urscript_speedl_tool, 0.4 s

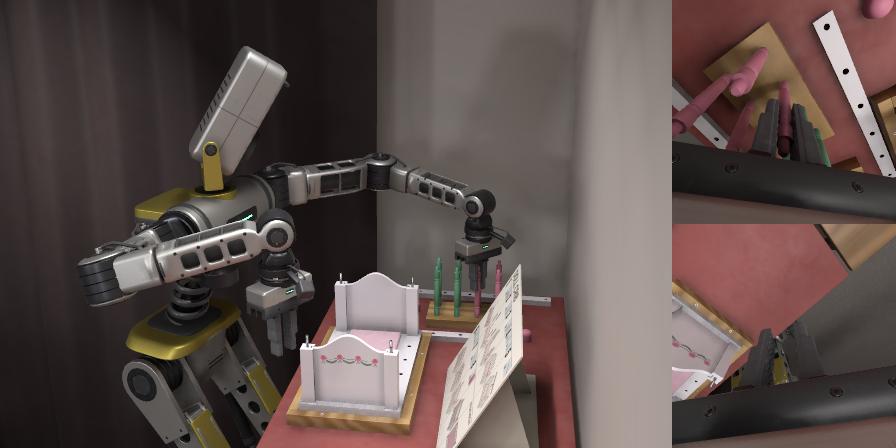R -113 670 1326, 0 100 1, -68 1 -73, 21. L 320 838 1954, 0 100 0, -84 0 -54, 12. Base. Camera 951, -1 32 95, 100 3 0

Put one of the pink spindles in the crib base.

speedl(in_tool([0.000, 0.000, 0.000, 0.00, 0.00, 0.00]), a=5) # right
rq_move(207) # right
speedl(in_tool([0.080, 0.139, -0.081, 0.00, 0.01, 0.00]), a=5) # left
rq_move(255) # left
set_base([0.000, 0.000, 0.000])
